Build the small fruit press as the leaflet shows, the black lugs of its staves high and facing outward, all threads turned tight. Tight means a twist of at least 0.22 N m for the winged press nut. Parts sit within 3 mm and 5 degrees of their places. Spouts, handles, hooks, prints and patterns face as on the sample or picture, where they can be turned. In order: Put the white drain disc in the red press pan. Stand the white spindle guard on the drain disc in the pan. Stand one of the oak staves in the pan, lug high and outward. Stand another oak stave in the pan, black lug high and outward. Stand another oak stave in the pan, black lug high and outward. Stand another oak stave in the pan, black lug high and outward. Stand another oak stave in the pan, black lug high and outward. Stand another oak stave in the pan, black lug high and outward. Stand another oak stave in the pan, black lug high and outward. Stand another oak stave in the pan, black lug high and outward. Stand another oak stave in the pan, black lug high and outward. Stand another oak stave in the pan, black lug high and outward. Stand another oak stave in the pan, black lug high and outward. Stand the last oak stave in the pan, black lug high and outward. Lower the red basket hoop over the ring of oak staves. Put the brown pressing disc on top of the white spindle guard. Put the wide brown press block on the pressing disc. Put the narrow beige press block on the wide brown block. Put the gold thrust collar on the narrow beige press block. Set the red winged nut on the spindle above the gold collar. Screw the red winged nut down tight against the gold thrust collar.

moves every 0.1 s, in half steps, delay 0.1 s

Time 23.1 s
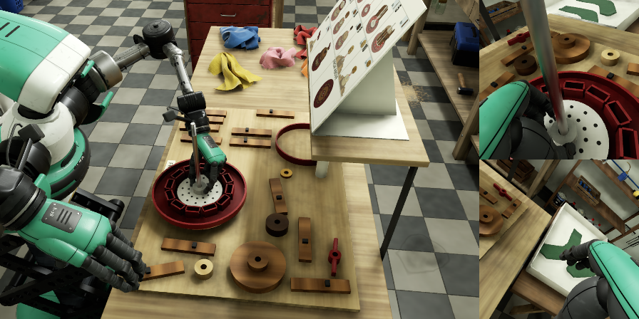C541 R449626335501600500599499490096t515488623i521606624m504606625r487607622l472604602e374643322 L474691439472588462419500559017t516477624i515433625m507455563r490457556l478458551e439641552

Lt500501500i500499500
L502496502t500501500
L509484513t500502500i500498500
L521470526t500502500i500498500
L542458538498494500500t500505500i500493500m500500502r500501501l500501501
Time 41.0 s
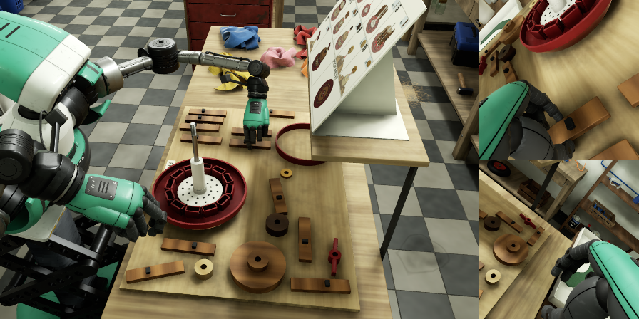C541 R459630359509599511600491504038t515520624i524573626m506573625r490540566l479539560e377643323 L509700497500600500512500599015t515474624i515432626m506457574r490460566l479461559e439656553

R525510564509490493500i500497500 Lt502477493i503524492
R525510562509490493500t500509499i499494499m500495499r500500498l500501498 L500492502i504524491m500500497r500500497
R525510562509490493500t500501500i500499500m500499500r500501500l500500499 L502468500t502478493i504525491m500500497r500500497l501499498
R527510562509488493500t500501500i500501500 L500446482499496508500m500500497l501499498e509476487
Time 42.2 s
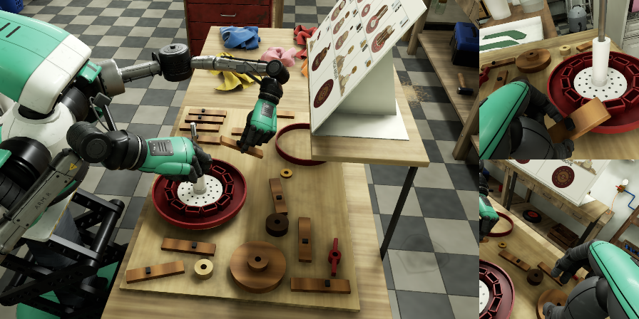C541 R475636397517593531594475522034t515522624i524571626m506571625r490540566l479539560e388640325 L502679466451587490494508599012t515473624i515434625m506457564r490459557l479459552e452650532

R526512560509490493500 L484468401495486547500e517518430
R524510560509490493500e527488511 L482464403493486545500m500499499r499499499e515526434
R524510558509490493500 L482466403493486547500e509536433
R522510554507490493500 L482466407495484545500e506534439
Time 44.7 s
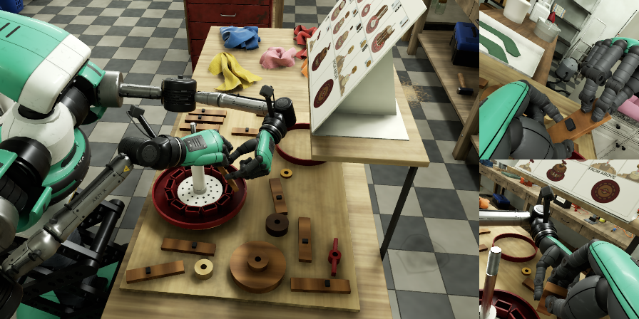C541 R487650423522587544588463531010t515531625i524556626m506557626r490540566l479539560e402639330 L493663424411535470469503595013t515473624i515434625m506455562r490458556l478458551e457660503

Rt501510497i499495498m500497498r500500498l500500499
Rt501517495i498492497m500495496r500500497l501500497
Rt501518495i498491497m500493497 Lt502482495i503518495
Rr500500497l501501497 L498498500t500494499i501506499
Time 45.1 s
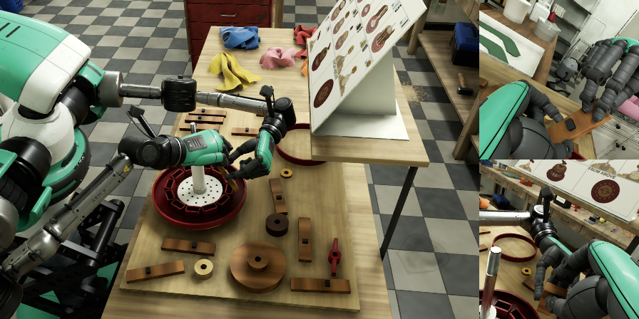C541 R487650423522587544588463531008t515532624i524555626m506556625r490540565l479539559e402639330 L493663424411535470469503595013t515473624i515434625m506455562r490458556l478458551e457660503

Rm499493497r500500497l501500497 Lt500501500i500499500
Ri498490496 Lt500501500i500499500
Rr500500497l500500498 L504496500t500502500i500498500
L521490508t500502500i500498500
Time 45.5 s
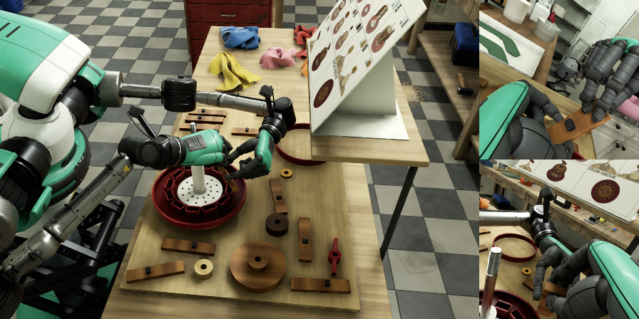C541 R486650423522587544588463531007t515533624i524555626m506556625r490540561l479540555e402639330 L493663424411535470469503595016t514475624i515432626m506455562r490458556l478458551e457661503

Rr500501497l500500498 L534486519500500498500t500505500i500495500m500501502r500501501l500501501
R500500504500498502500 L523490544503500494500t500506500i500495500m500501506r500503503l500502504
R501500508t502516494r500501498l500501498 L501498570509500487500t501504500r500501506l500501503
R501498514498500504500 L479508593512500483500m500500506r500501505l501502503
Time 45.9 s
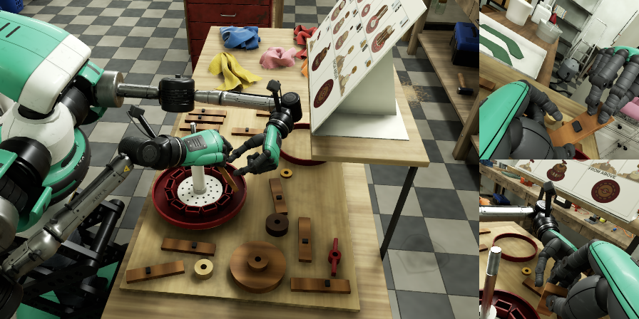C541 R487650423521587544588463531007t515533624i524554626m506556625r490541558l479540553e402639330 L498661428412537470469503595022t514479624i515427626m506456565r490459558l478460553e457656497

R504498518499500506500 L460514597512500481500m500500506l501501504e485520644
R504498516499500506500t503516495r499501499l500501499 L448518596514500482500r500500502l501501504
R504500516497498506500 L445520592514500482500m500500502r500500502l500499503
R504500516497498508500 L449520594512502481500m500500502r500500502l500500502
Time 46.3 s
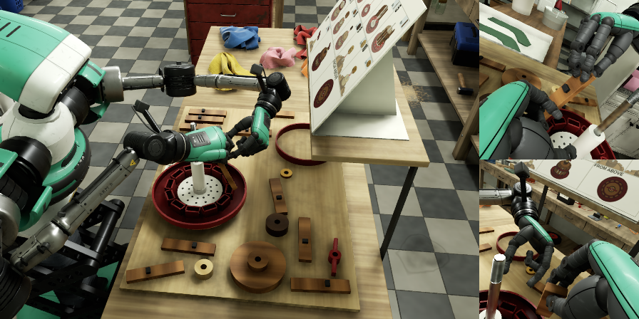C541 R487651426517589543589467532007t515533624i524554626m506556625r490541557l478541552e405637332 L491665448418551474468498595025t515481624i515426626m506456572r490460563l479461557e454660525

R506500519497498510500r500502499 L456520595510504483500r500500502
R506500523497500510500 L462524598508506483500r500500502e452500581
R507500525497500510500 L464524598504508483500e451498573
R507500525497498510500 L468526600503508486500e451500565
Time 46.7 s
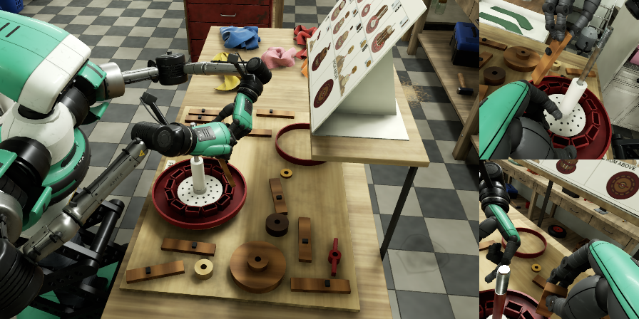C541 R488651430511590541590474534007t515533624i525554626m506556625r490543556l478542551e410635335 L482670468425563479470495595025t515481624i515426626m506456574r490460565l478461559e445662545

R507500525497498510500 L470526600503510488500e450502558
R509502527497498512500 L472528599503510486500e449502552
R509502529497498512500 L472528599503510486500e449502548
R507502529495498513500 L472528599501510486500e446496546
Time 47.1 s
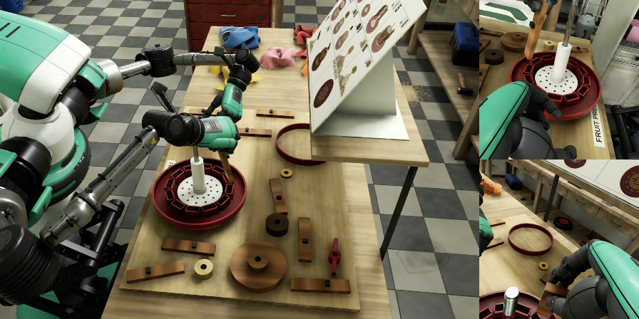C541 R489651435503592540592482535007t515533624i525554626m506556625r490543556l478542551e416632340 L476676488431571485475496597025t515481624i515426626m506456574r490460566l478461559e434662558

R507502527495498513500 L472528599501510486500
R507498527497498510500 L474526599503510486500
R507500525497498510500 L474528599503510488500
R506502523497498510500e519486528 L472528599503510488500
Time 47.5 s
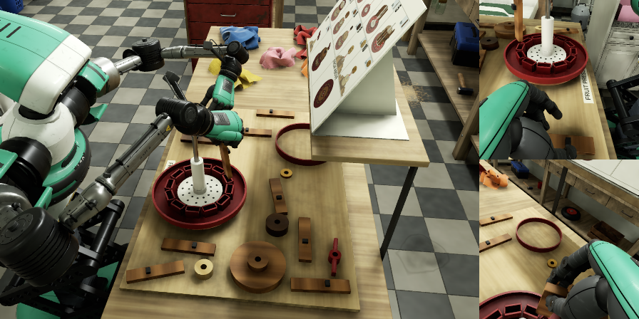C541 R491652442493593537592492537007t515533624i524554626m506556625r490543556l478542551e423630348 L470683512439579491482498598025t515481624i515426626m506456574r490460566l478461559e420661569

R506504521497500510500 L472528601503510486500
R504506518499500506500 L472528599503510486500
R501512514498500504500 L474530597501512486500
R503514508 L487520588500516478500
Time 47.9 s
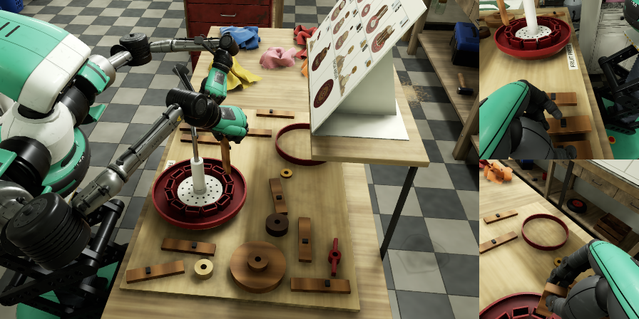C541 R492653446487593535593498538007t515533624i524554626m506556625r490543556l478542551e426628352 L465688531446584495487498599025t515481624i515426626m506456574r490460566l478461559e411659573

R502514504500500502500 L505510572501522468500
R500514500 L529492531500526462500
R498512498 L547480489498528460500
R500510498 L544494475497520470500
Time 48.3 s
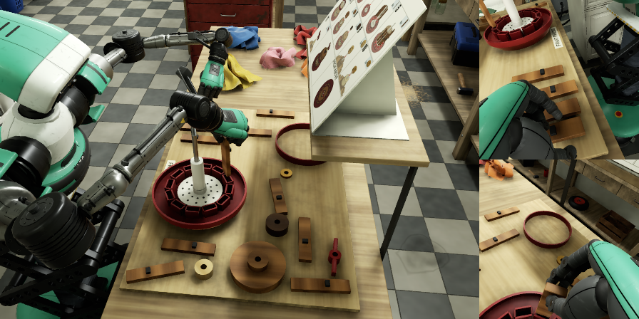C541 R492656447486593535592500538007t515533624i525554626m506556625r490543556l478542551e427629353 L467691545464593501501500600025t515481624i515426626m506456574r490460566l478461559e407657575

R500508500 L524520483498510484500
L508524495
R498500502 L500512500
hold
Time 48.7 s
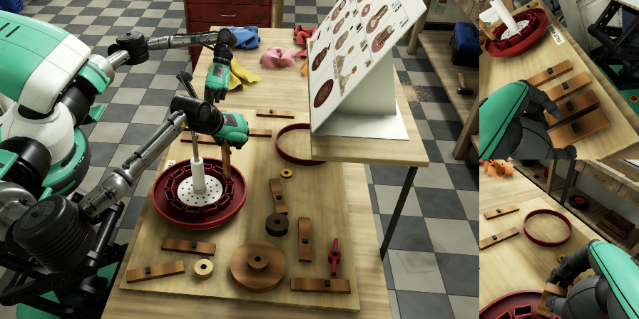C541 R492658447486593535593500538007t515533624i524554626m506556625r490543556l478542551e427630352 L474693542477597502511500599025t515481624i515426626m506456574r490460566l478461559e410658573

hold
R500500498 L500498498
hold
R500500500
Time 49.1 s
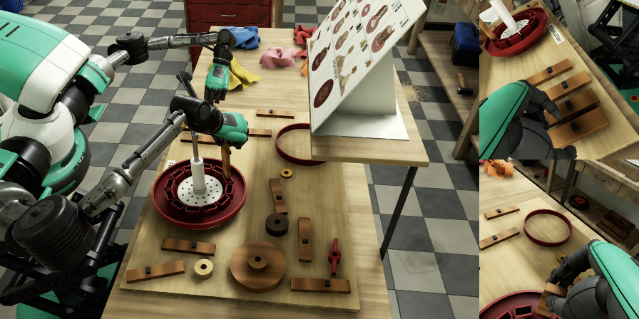C541 R492658447486593535593500538007t515533624i524554626m506556625r490543556l478542551e427630352 L474693542478597502511500599025t515481624i515426626m506456574r490460566l478461559e410658574

R502504502498504502500
R504506502498506502500
R506508501498506502500
R504508500498506502500
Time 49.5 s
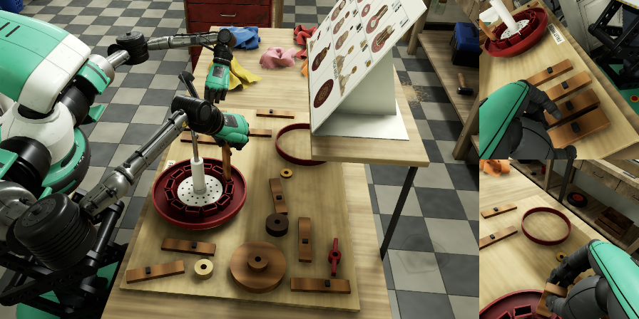C541 R493659447486593534593501535007t515533624i524554626m506556625r490543556l478542551e427630353 L474693542478597502511500599025t515481624i515426626m506456574r490460566l478461559e410658574

R502508500
R500508500
R498510500
R498510500t504517495
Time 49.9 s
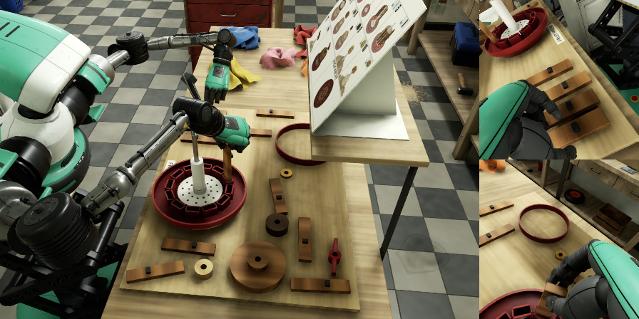C541 R493661447485593534594502533007t515533624i524554626m506556625r490543556l478542551e428630353 L474693542478597502511500599025t515481624i515426626m506456574r490460566l478461559e410658574

R500510500
R500510498
R500510498
R500510500
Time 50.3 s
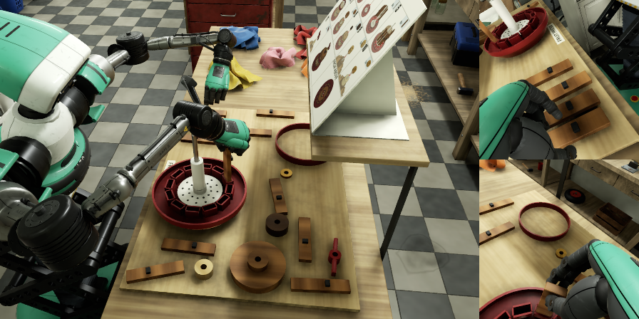C541 R493663447486593534594502533007t516533624i525554626m506556625r490543556l478542551e428631353 L474693542478597502511500599025t515481624i515426626m506456574r490460566l478461559e410658574

R500510500
R498510500
R498508500
R498506500
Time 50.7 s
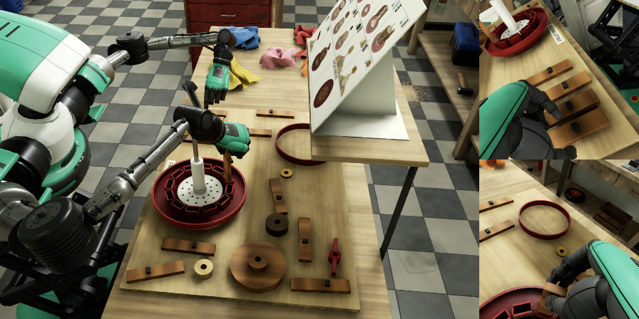C541 R493665447485593534594502533007t516533624i525554626m506556625r490543556l478542551e428632352 L474693542478597502511500599025t515481624i515426626m506456574r490460566l478461559e410658574

R500504500
hold
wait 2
L500504500
L500508500500502500500
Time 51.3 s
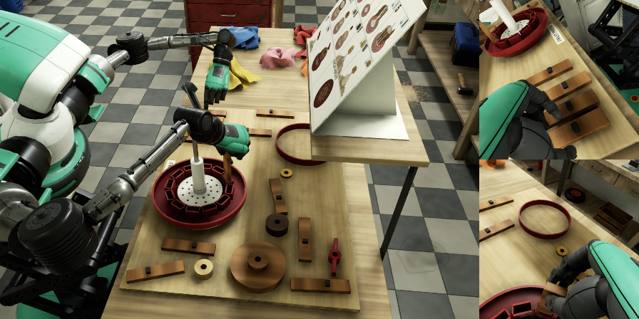C541 R493666447486593534594502533007t516533624i525554626m506556625r490543556l478542551e428632352 L473693542478597502511500599025t515481624i515426626m506456574r490460566l478461559e410658574

L500510500
L502510500
L502510500
L500510500
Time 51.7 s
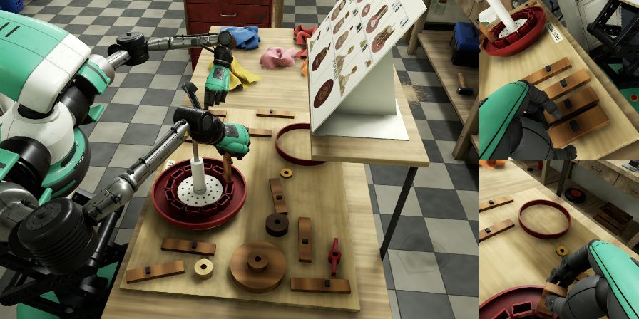C541 R493666447486593534594502533007t516533624i525554626m506556625r490543556l478542551e428632352 L474695542478597502511500599025t515481624i515426626m506456574r490460566l478461559e410659573

L500510500
L500510500
L500510500
L500510500
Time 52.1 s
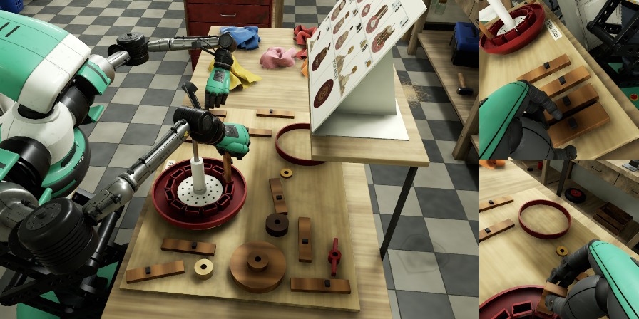C541 R493666447486593534594502533007t516533624i525554626m506556625r490543556l478542551e428632352 L474697542477597502511500599025t515481624i515426626m506456574r490460566l478461559e410659573

L500510500
L500510500
R500500500 L500498500i500499500
Rt502516494i497490496
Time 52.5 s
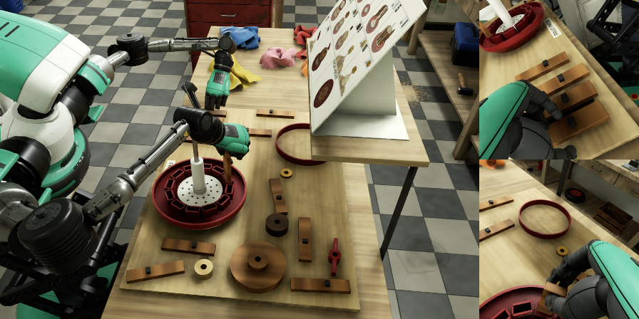C541 R493666447486593534594502533007t516533624i525554626m506556625r490543556l478542551e428632352 L474699542478597502511500599024t515481624i515427626m506456574r490460566l478461559e410659573

hold
hold
hold
hold
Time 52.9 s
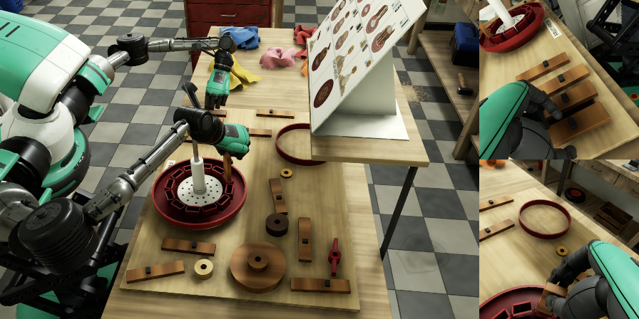C541 R493666447485593534594502533007t515533624i524554626m506556625r490543556l478542551e428632352 L474699542478597502511500599025t515481624i515426626m506456574r490460566l478461559e410659573

L501500506
L501500514
L502500520
L502498522
L501492514
